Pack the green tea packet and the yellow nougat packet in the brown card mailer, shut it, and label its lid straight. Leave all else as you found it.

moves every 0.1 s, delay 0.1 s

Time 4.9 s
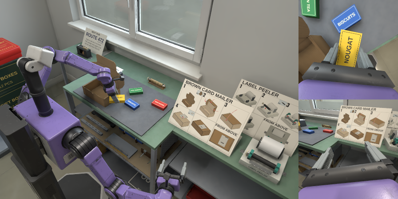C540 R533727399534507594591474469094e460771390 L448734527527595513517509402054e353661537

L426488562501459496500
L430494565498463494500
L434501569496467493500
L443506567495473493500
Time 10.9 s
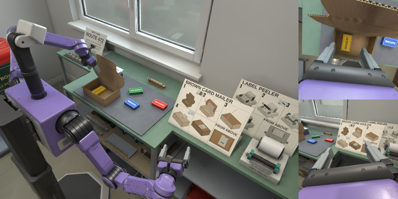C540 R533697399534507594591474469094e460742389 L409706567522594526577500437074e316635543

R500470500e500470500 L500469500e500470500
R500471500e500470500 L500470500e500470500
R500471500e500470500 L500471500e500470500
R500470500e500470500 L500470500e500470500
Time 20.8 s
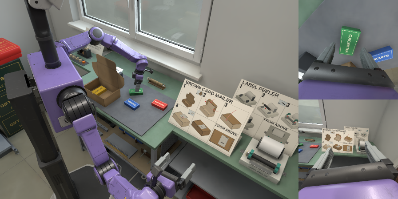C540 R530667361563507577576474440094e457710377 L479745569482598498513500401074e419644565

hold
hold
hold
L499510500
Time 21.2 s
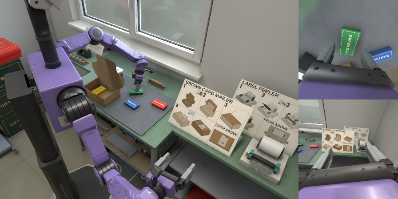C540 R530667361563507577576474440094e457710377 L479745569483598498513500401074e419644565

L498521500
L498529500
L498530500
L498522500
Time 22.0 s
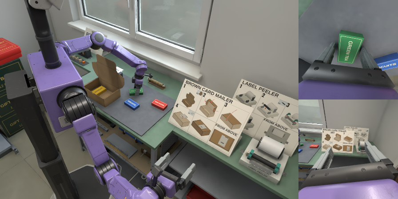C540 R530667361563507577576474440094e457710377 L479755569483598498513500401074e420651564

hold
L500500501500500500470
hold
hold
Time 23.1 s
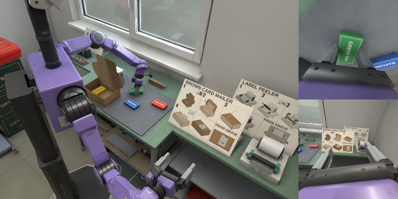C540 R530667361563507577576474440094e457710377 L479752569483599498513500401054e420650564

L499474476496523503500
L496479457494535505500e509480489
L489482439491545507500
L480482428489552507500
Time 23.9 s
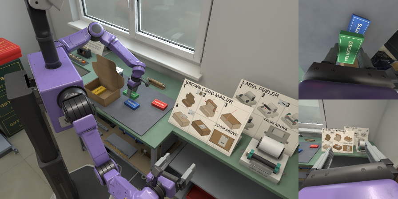C540 R530667361563507577576474440094e457711377 L469739540474596501438484423054e421636561

L436476473487561499500e468463516
L433477489489561496500
L432479507491560493500
L433482522494559490500
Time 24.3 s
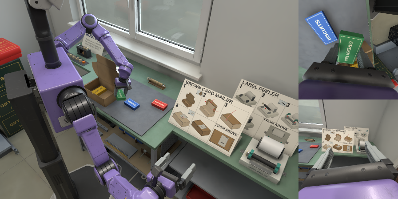C540 R530667361563507577576474440094e457710377 L451732532477597505405479477054e413626565

L437487538496558488500
L443494550500556486500
L454502552502550485500
L467510547504541486500
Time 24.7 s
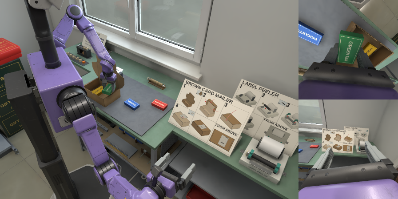C540 R530667361563507577576474440094e457710377 L433729544495599510407492536054e391616574

L479512534505529489500
L489510521504517493500
hold
hold
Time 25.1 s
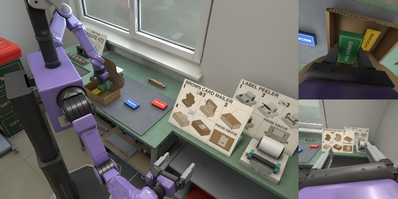C540 R530667361563507577576474440094e457710377 L426732554510599513422500562054e374615577

hold
hold
hold
L500512500
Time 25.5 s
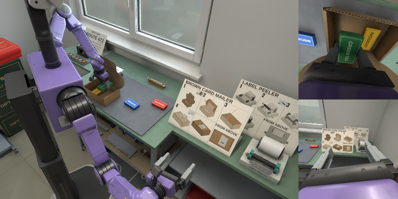C540 R530667361563507577576474440094e457710377 L426732555511598514423500563054e373615577

L500525500
L500538500
L500544500
L500543500
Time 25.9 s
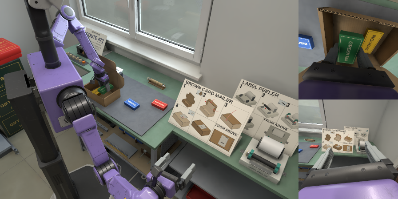C540 R530667361563507577576474440094e457710377 L426739555511598514423499563054e376619579

L499539500
L499532499
L499525499
L500516499
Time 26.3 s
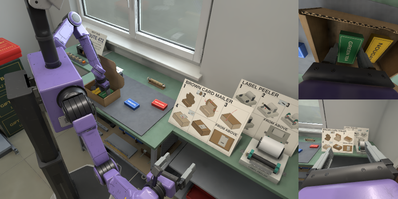C540 R530667361563507577576474440094e457710377 L426751555511598514423500563054e383628581

hold
L500504500
L500501500
hold
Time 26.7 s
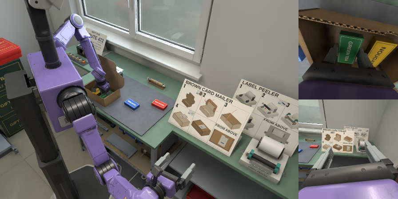C540 R530667361563507577576474440094e457710377 L426754555511598514423500563054e385631582

hold
L500500500500500500520
hold
hold
hold
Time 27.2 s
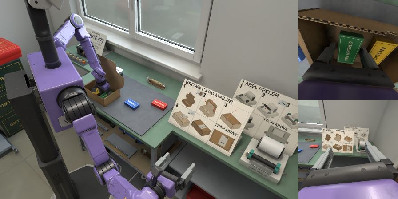C540 R530667361563507577576474440094e457710377 L426754555511598514423500563074e385631582

R501500499501501500500 L500498500
R508498495506505503500 L500486500
R518496488513511506500 L500472500
R529492480522518509500 L500457500e476466494
R538490472530524511500 L500447500
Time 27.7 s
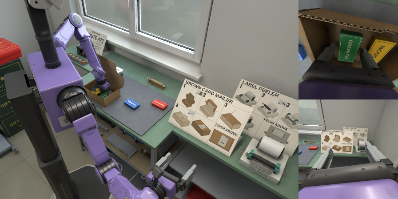C540 R531667360566505575574478436094e459710378 L426751555511598514423500563074e384629581

R543488466537527512500 L500439500500499504500
R545487462541528511500 L499433500501499508500
R544487459544527509500 L497427498503498515500e485447471
R543487458546526507500 L496422495504497519500
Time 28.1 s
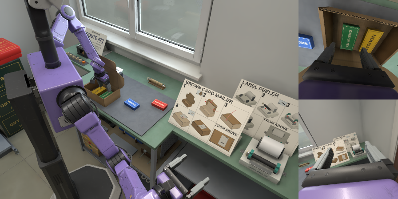C540 R543663351583492556556510418094e471708389 L426734555509599514422498563074e376616577

R540488457548525504500 L495418491503497519500
R538489457549524502500 L494417489502497516500
R535490458550523500500 L495419490500499508500
R533491460549522499500 L496423492499500501500e445495492
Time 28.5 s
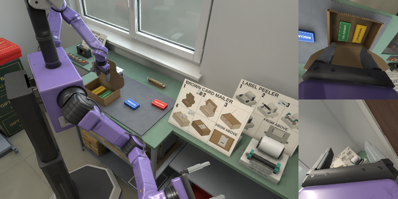C540 R556660338594477525533553422094e486698403 L425711554492598518422482560074e371602568

R530492464548520497500 L498429497498502494500e434534518
R527493467547519496500 L500435502497502489500e435567536
R526493470547519494500 L503441507497502485500e444584540
R525493472548520493500 L505447512497502483500e458583532
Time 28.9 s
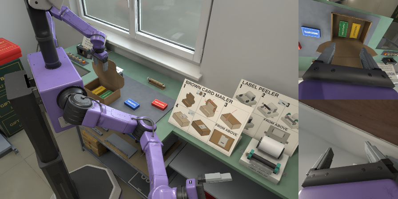C540 R565658326595471491521585451094e497680414 L424689552494598517423485562074e353606569

R524493474549520492500 L504460511497501486500e473564520
R522493476550521491500 L503475508e485538510
R518492478550521490500
R513491482550521490500
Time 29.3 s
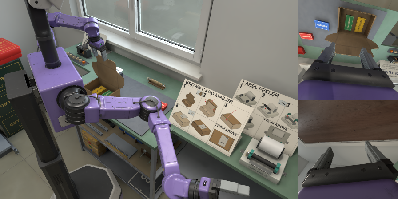C540 R572655318588475460524597492094e502656421 L426675555510599513423499564074e342627578

R508490486549521490500
R502489490549522490500
R496490493549522490500
R492492497549522489500
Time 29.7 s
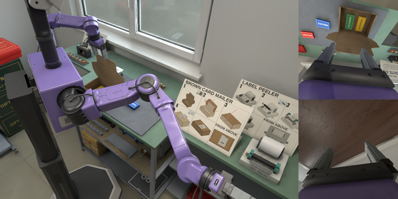C540 R576653313574494433537587533094e500630421 L426674555511599513423500563074e342628578

R487495500549522489500
R483497504549522489500
R479500508549522490500
R476501512549521490500
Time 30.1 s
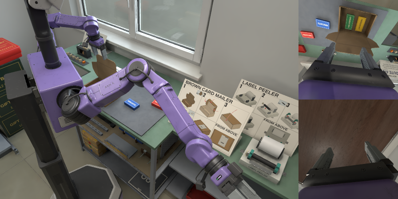C540 R572651312558523422557557559094e492612419 L426674555511599513423500563074e342628578

R473503516549522491500
R471504520548522491500
R470505523548523492500
R469505526547524493500
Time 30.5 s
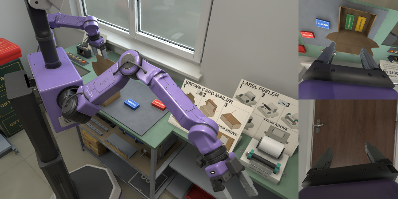C540 R565651316546555430576518563094e487604417 L426674555511599513423500563074e342628578

R469504528547524494500
R468503530547525495500
R467501531547526496500
R467500532546527498500
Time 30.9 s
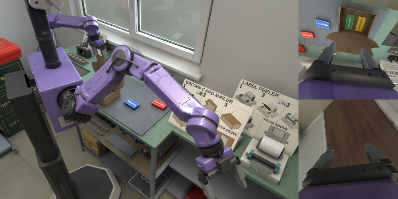C540 R556652324537580453589484543094e481597413 L426674555511599513423500563074e342628578

R467498531546528500500
R467496531545529501500
R467494529545531503500
R467493528544532505500e484492470
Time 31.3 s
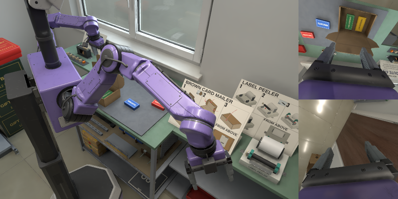C540 R546652334530594486595470504094e474591404 L426674555511599513423500563074e342628578

R468492524542532508500e490496474
R470491520538530509500e497501482
R475492514531525510500e502503486
R480494510524520509500e502503489
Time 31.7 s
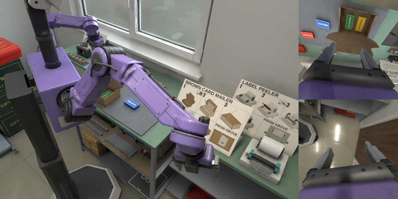C540 R537649342526595519591482462094e470589396 L426674555511599513423500563074e342628578

R487496505516513506500e501502491 L500500500
R492499502
hold
hold
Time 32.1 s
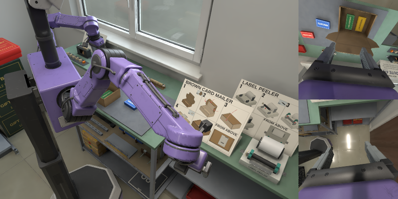C540 R532648344524591534583498445094e470590394 L426674555511599513423500563074e342628578

hold
hold
B499500505
B495500516
B490500532
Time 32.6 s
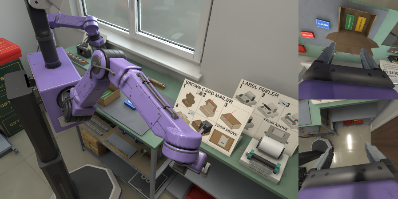C540 R532648345524591535583499444094e470590394 L425674555511599513422500563074e341628578

R499499502 B486499545
R498498502500500500500 L496500501 B482499555
B479499564
L498500500 B477499569
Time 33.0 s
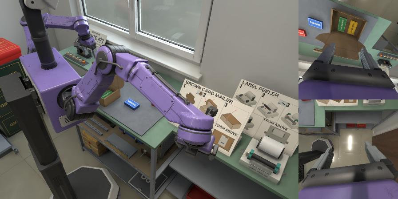C540 R540648362519591538589500455094e472590402 L408674557509599514415500553074e321628568

R500500500 B477499573
B477499575
B478499572
B480499566
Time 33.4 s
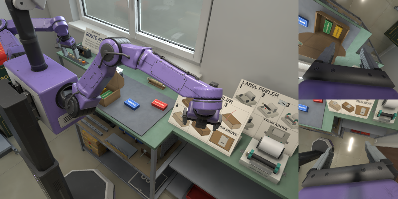C540 R548648390511591541597500475094e473590416 L377674553506599516406500534074e291629547

B483499556
B487499545
R501501499 B491500531
R502501499 L502500500 B496500516
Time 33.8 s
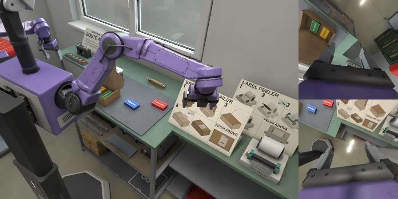C540 R549647414504591542600500491094e472590426 L354674546503599517402500518074e270629526

R502501498 L503500501
hold
hold
hold
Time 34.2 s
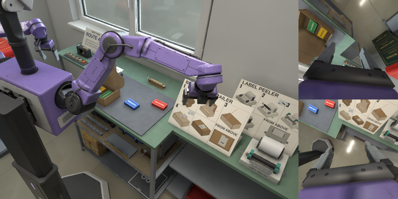C540 R550648417503591542600500493094e472590427 L352674545503599517401500516074e268628522

hold
hold
hold
R500500500
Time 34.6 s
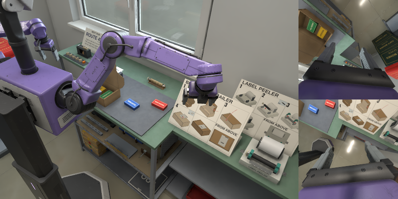C540 R550648417503591542600500494094e472590428 L351674545503599517401500515074e268628522

hold
hold
hold
R501500501
R503501505500499499500
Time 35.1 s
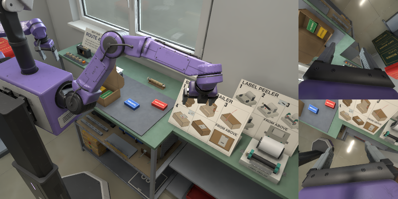C540 R550648417503591542600500494094e472590428 L351674545503599517401500515074e268628522

R508502511500498497500
R513503519500496494500
R519504528501495491500e501502507
R523506537501493489500e501502509
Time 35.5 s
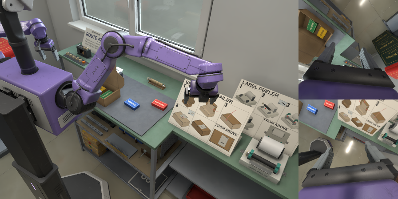C540 R552648420505590542600496496094e472590429 L352674545503599517401500515074e268628522

R528507546501492486500e501502510
R531508555501490483500e501503513
R534509565501489481500e501504516
R536510574501487478500e502506519
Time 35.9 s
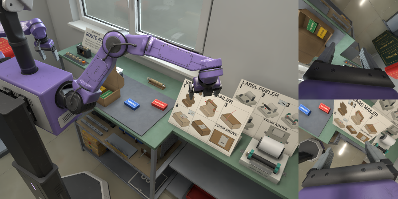C540 R560651434514589544598483505094e473591432 L352674545503599517401500515074e268628522

R536511583501486476500e502507521
R534512592501485474500e501507522
R531512599500485472500e501508524
R526512606500485471500e500509525
